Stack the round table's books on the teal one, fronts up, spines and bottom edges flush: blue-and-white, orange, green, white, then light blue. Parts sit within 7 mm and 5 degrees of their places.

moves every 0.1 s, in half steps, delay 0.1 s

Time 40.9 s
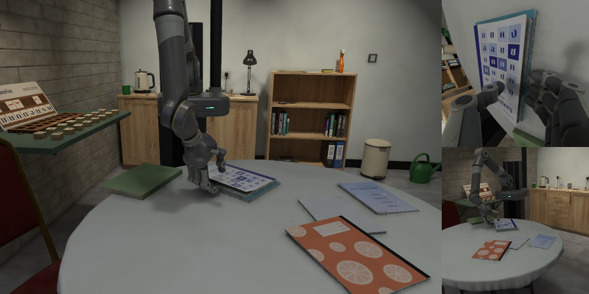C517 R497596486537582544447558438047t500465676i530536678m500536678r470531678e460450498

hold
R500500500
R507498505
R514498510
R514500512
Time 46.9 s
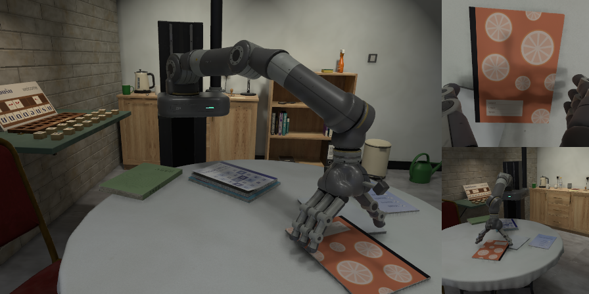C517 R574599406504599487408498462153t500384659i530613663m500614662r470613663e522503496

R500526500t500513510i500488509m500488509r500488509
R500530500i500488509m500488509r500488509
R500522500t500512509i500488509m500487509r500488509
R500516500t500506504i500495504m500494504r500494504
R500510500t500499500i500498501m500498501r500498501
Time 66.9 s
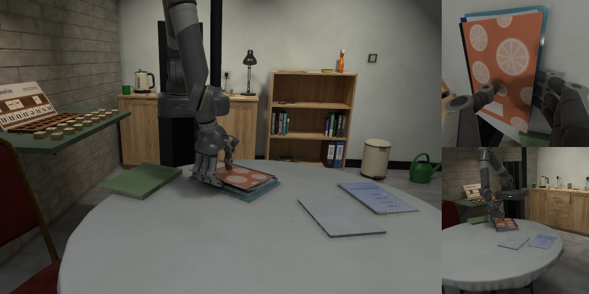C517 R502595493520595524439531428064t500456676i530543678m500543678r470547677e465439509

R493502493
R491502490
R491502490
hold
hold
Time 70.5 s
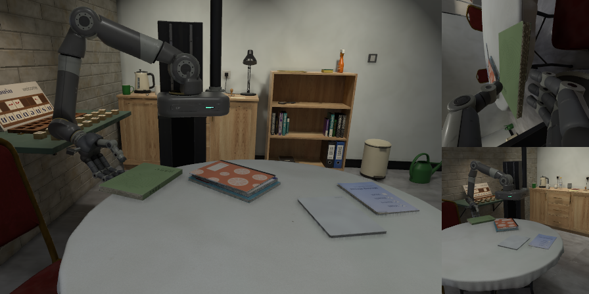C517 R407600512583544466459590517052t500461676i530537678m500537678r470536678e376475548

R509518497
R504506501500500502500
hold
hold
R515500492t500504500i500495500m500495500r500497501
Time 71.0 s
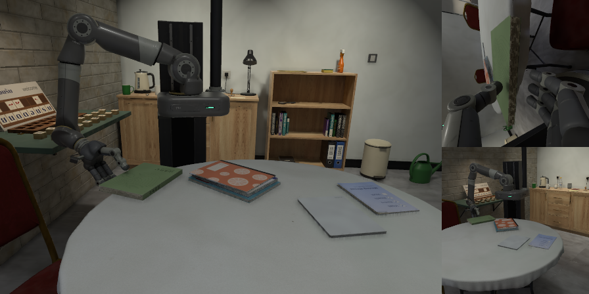C517 R410606511583545466458589517052t500461676i530537678m500537678r470536678e375479547

R533500487t500505500r500496501
R537500486t500505500i500495500m500495500
R533498487t500505500i500495500m500495500r500495500
R526500490t500505500i500495500m500495500r500494500
R517500493t500505500i500495500m500495500r500494500
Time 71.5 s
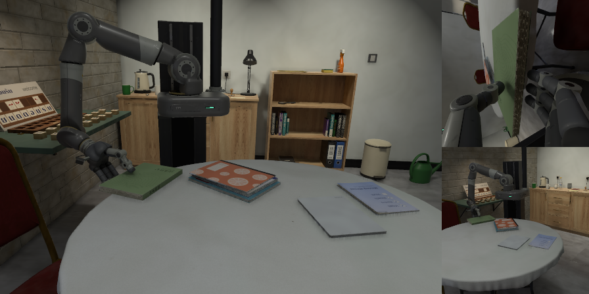C517 R417606508583545466458589517042t500466676i530531678m500531678r470532678e376478544

Rt500505500i500495500m500495500r500494500
Rt500505500i500495500m500495500r500494500
R500500500t500505500i500495500m500495500r500494500
Rt500505500i500495500m500495500r500494500
Rt500505500i500495500m500495500r500494500
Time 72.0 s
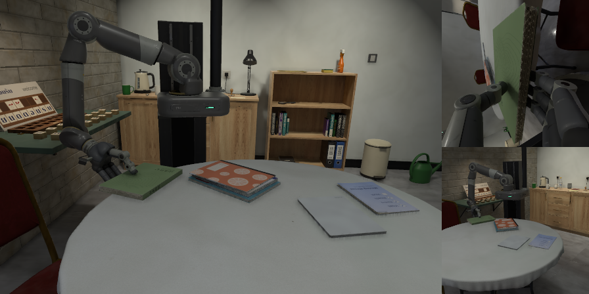C517 R419606507582545466458589517028t500473676i530524678m500524678r470524678e376478543

Rt500499500i500495500m500495500r500494500
Rt500499500i500495500m500495500r500494500
Ri500495500m500495500r500494500
Ri500495500m500495500r500499500
R500498500t500501500i500499500m500499500r500498499
R502488498t500513496i500495498m500495498r500492497
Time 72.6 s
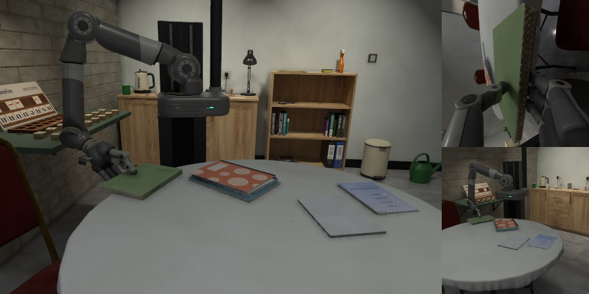C517 R419606507582545466458589517021t500473676i530517679m500517679r470516679e376478543

R507474497t500524490i500489495m500489495r500486494
R509456497t500531486i500483493m500483493r500481492
R511438496m500484493
R511416496i500484493m500484493r500481492
R515404496500498500500m500485494r500482493
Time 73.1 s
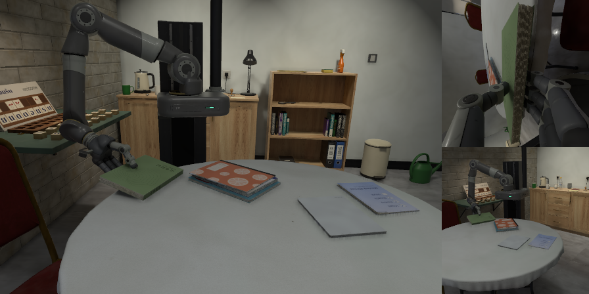C517 R420597506582545466458589517014t500478675i530514677m500515677r470514678e380469544

R537416494500484498500r500483494e546434502
R564438490499470496500t500529486i500487495m500487495r500485494e540458480
R579460487499464494500
R583474485499464496500
R583482487499464496500
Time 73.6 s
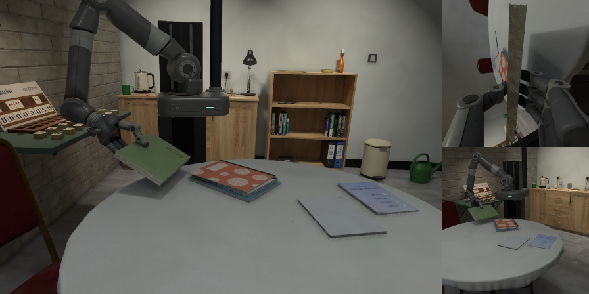C517 R433578504587546481455589510013t500477675i530513676m500513676r470513677e393452541

R583486487499462496500
R585488488501462496500
R585490488501462496500
R585490488501464496500
R583492489501464496500
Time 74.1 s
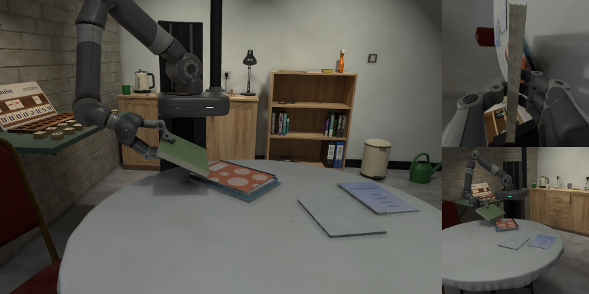C517 R457574501589544513456590494013t500477675i530513676m500513676r470513677e403451525

R583492487501464496500e537516447
R585494488501464496500
R587494488501464496500
R587496488501464496500
R585502490501464496500
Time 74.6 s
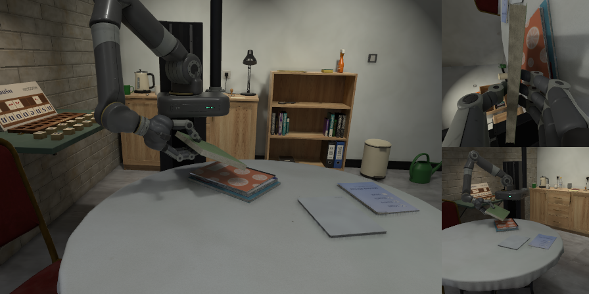C517 R480573498579543544462590480013t500477675i530513676m500513676r470513677e416454510

R583506489501464496500
R577510490503470496500
R564516492503476496500
R543522495500482498500
R525524496500490498500
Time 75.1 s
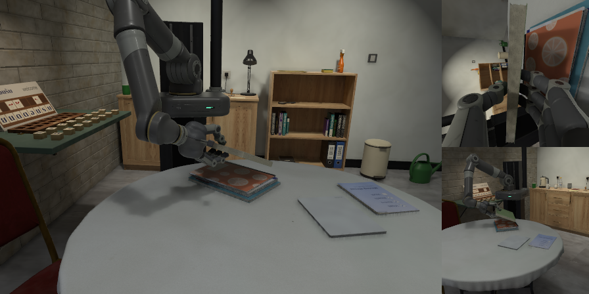C517 R501576496562541567472591470013t500477675i530513676m500513676r470513677e432463494

R510516500
R500504500500500498500
hold
hold
R500508500502500500500t500523490i500490497m500491497r500489496
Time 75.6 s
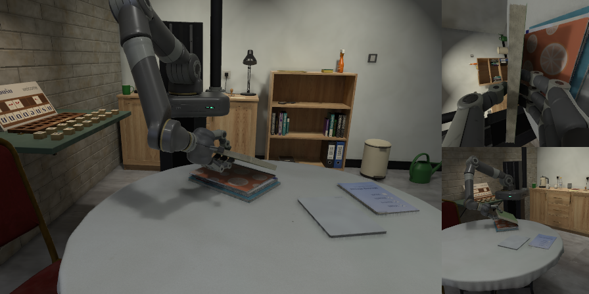C517 R504580496559541570474591468013t500477675i530513676m500513676r470513677e435467491

R498518500500500502500t500508497i500497499m500497499r500496499
R494518497491500507500t500499500i500501500m500501500r500501500
R493510495484500514500t500498500i500502500m500502500r500502500
R493508495479500517500t500497500i500503500m500503500r500502500
R495508495479500519500t500495500i500503499m500503499r500503499
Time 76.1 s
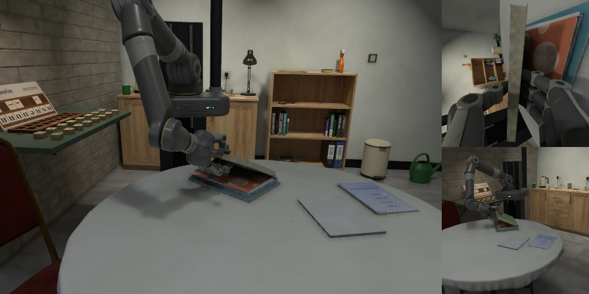C517 R504583495556549567469587463017t500476676i530516677m500516677r470516678e437465491

R495512495479500519500t500488500i500515500m500515500r500515499
R495514495477500518500t500488500i500520500m500520500r500519499
R495516493477500518500t500491500i500521500m500521500r500522499
R497516495479500519500t500496500i500515499m500515499r500516499
R495514493479500519500i500509499m500509499
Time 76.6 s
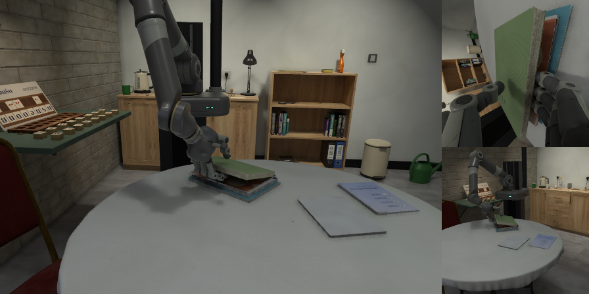C517 R502588494546570554455571446049t500464676i530536678m500536678r470536678e445453497

R493510491477500518500i500504500m500504500
R485508481474500520500i500499500m500499500r500499500
R478506474474500522500i500497501m500497501r500497501
R485502481484498514500i500493501m500493501r500493501
Ri500493501m500492501r500492501
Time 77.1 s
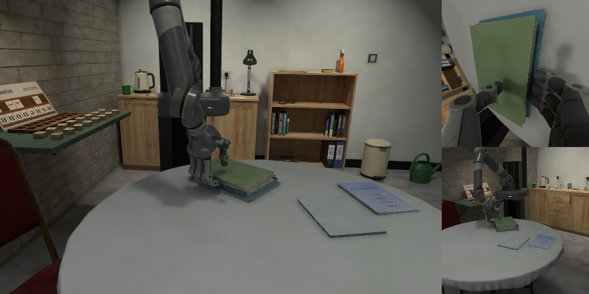C517 R498592489531587537443549433057t500463676i530543677m500543677r470543677e454444504

Ri500493500
Ri500496500
R502498502m500498500r500498500
R505496507e497496504
R510494512e499494506
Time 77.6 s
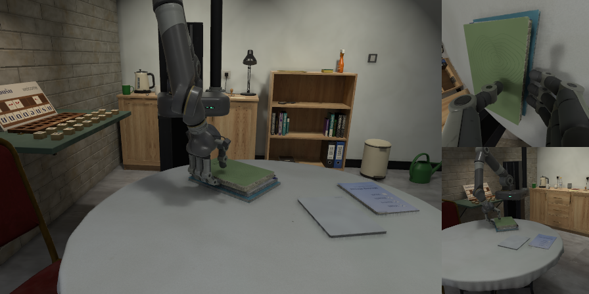C517 R498592488529589535443546432049t500463676i530536678m500536678r470536678e455443505

R512496514e503494507
R512498512e505496505
R510500512e504496503
R510500512500500500500e504496503
R509500510e502498502
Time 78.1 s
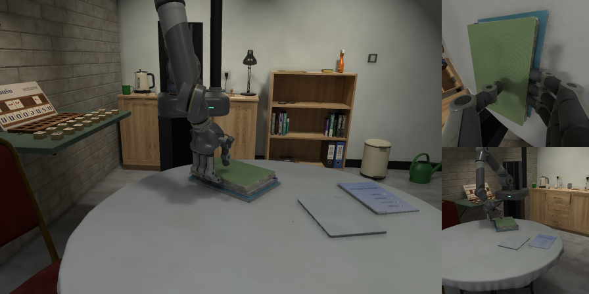C517 R501591491529589535443546432049t500463676i530536678m500535678r470535678e456442506

R505500507i500499500
hold
R502500502
Rr500499500
hold
R498498500t500496500i500503500m500503500r500503500
R493484493t500487500i500513500m500513500r500513500
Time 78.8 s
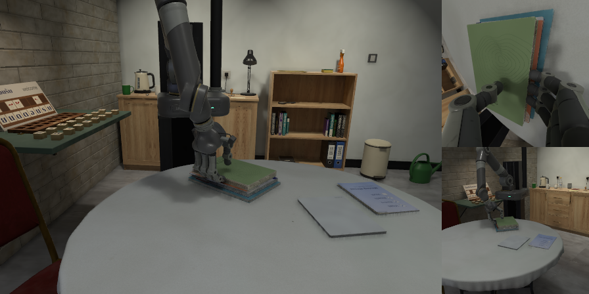C517 R502591493529589535443546432049t500463676i530535678m500535678r470535678e456441507

R490468486t500479500i500523499m500523499r500523500
R490450486t500473500i500527500m500527500r500527500
R496440489500502500500t500471500i500527500m500527500r500527500
R514444486498506502500t500473500i500525500m500525500r500522500
R536458480495508505500t500469499i500526500m500526500r500524500
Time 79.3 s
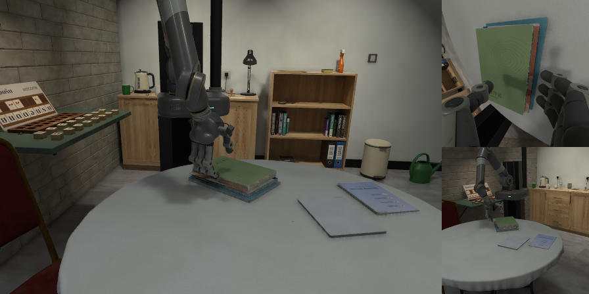C517 R500581490530589534442545432102t500438676i530563679m500563679r470563679e456436514

R553474474495512507500t500471496i500523497m500523497r500524497
R561486472495514507500i500520495m500520495r500520495
R562492470493514505500t500488496i500512495m500512495r500514495
R562496470493514505500t500492496
R564498470493516507500
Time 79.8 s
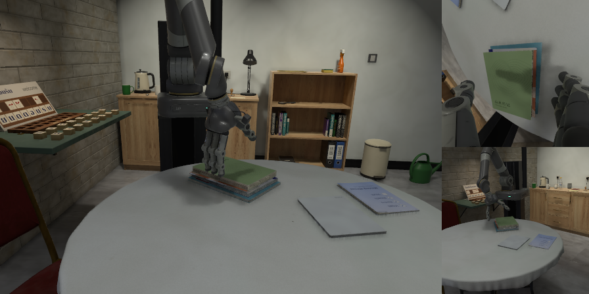C517 R514574483528592527433538437153t500403673i530596675m500596675r470595675e465432518

R564500470492516509500t500498498
R564502470493514507500
R562504470491514507500
R562504470493514507500
R564504470493514507500
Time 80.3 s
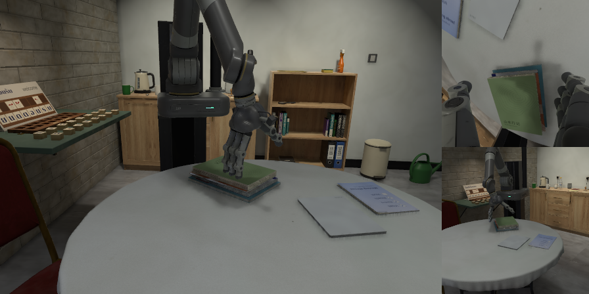C517 R531574474524596517422529445153t500400671i530599673m500599673r470599674e477435517

R562506470492516509500
R561506472494516509500
R564506470494514509500
R562508470494514509500
R562510470494514509500
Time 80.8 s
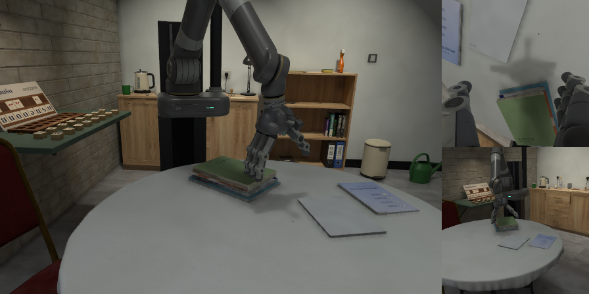C517 R548576465517598510412520456153t500399671i530599673m500599673r470599674e492440515

R564510470495514507500
R562514470495514507500
R560516469494514509500
R561518472494514509500e554546493
R561522474495514507500
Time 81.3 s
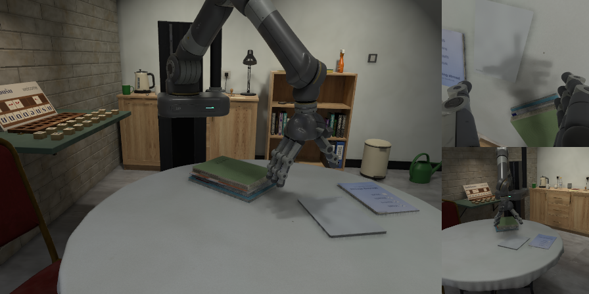C517 R565579456509599504406510468153t500399671i530599673m500599673r470599674e508450514

R557528471497514508500
R555532473497512508500
R551540476497510508500
R544546479497510506500
R531546483497508504500
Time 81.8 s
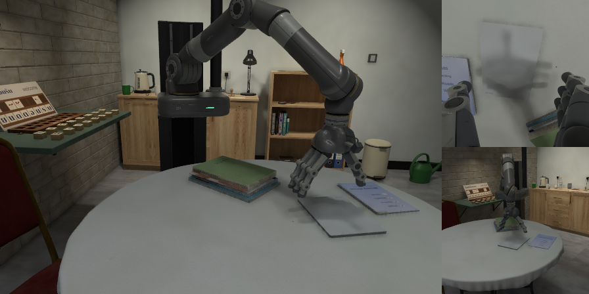C517 R581588449501600501402501480153t500399671i530599673m500599673r470599674e523468511

R520544489498504502500
R509536495498502502500
R503526496
R502512498
hold
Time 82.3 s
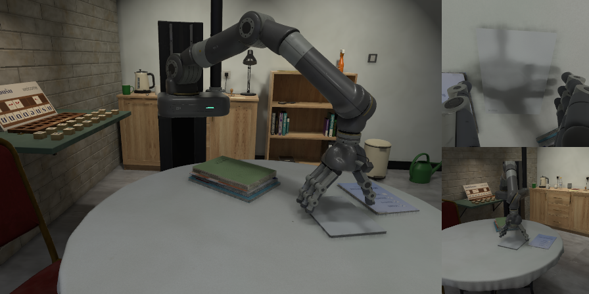C517 R586598446498600500401498484153t500399671i530599673m500599673r470599674e529480509

hold
hold
R498510500t500501502i500496503m500495503r500495503
R500520500t500509505i500488505m500488505r500487505
R500522500t500512505i500488504m500488504r500487504
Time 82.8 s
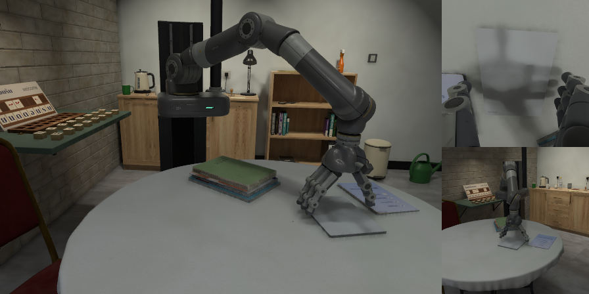C517 R586600446498600500401498484153t500399671i530598674m500598674r470598674e529481509

R500518500t500516504i500488503m500489503r500489503
R500512500t500510502i500493501m500493501r500494501
R500508500t500501500i500495500m500495500r500499500
Rt500491497i500498501m500498501r500498501
R498506500t500493498r500497501
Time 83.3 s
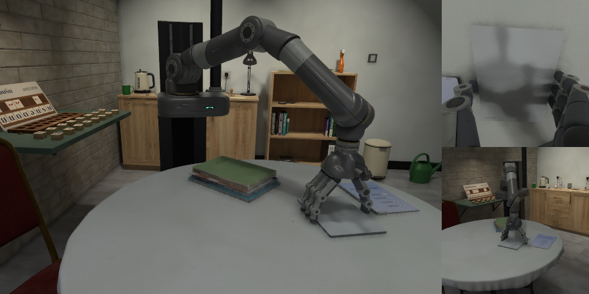C517 R586603446498600500401498484152t500411675i530585678m500585678r470586678e529483508

R486504500500494500500t500503503i500492501m500492501r500490501
R470502497500490500500i500490501m500490501
R449504490500486500500t500508504r500492500
R432506483500484500500t500509504i500496500m500497500r500497500
R416506478500484500500
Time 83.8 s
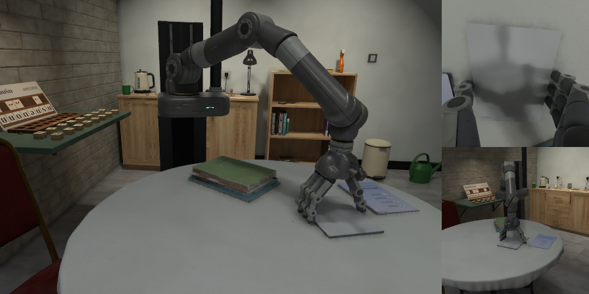C517 R580603445499600499403498478151t500404674i530578678m500578678r470578678e526480507

R405504474502488500500t500508503i500498500
R400504469502494500500
R398506465
R398506467500504502500e450480474
R400506469500510502500
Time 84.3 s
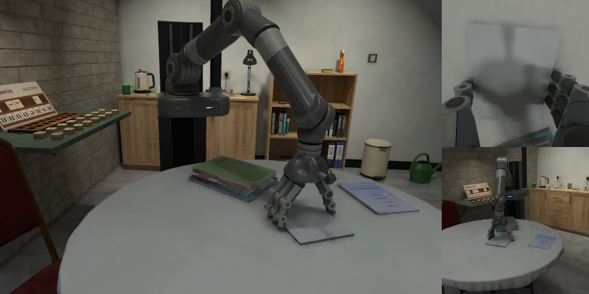C517 R556604438499600500405499469151t500405674i530579678m500579678r470578678e514471501

R399504471500514500500
R399504473500518500500
R396504477500520500500
R396504481500522500500
R395506485500524500500
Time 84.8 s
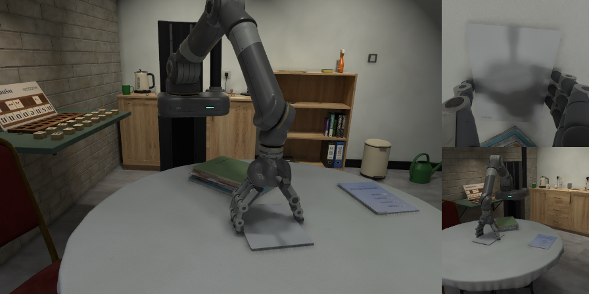C517 R530604431499600500402499482151t500404674i530579678m500579678r470578678e501466496

R396506491500526500500
R393506497500524502500
R392506501500524500500e447486489
R396504505500522500500e445484491
R395504509500520500500
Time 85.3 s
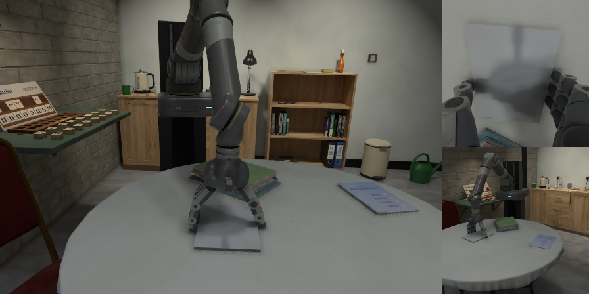C517 R502604429499600500400499505151t500404674i530579678m500579678r470578678e489461494

R397504511500516500500
R396506515502514500500
R396506517500510500500
R395504519500508500500
R395506521
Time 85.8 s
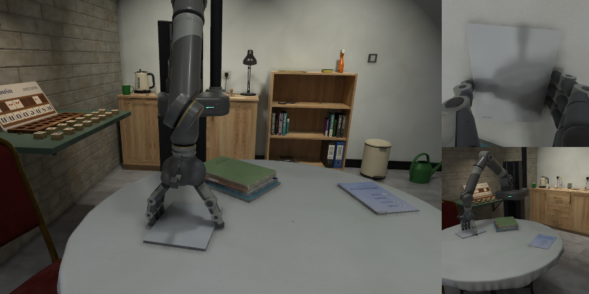C517 R475604432499600500402499519151t500404674i530579678m500579678r470578678e475457493

R397506522
R397504522500498500500
R397504522500496500500t500506503i500497501
R395506521500496500500e430498505
R395506521500494500500e430500507
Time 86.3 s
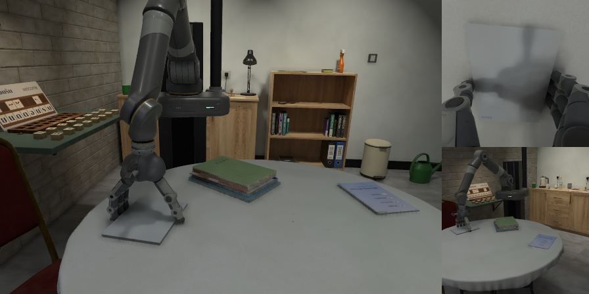C517 R448604438499600500402499519151t500404674i530579678m500579678r470578678e460454494

R397506520500494500500e432502507
R400504516500494500500e434506507
R409504513500494500500
R421504511500496500500
R440504508t500508504i500497501
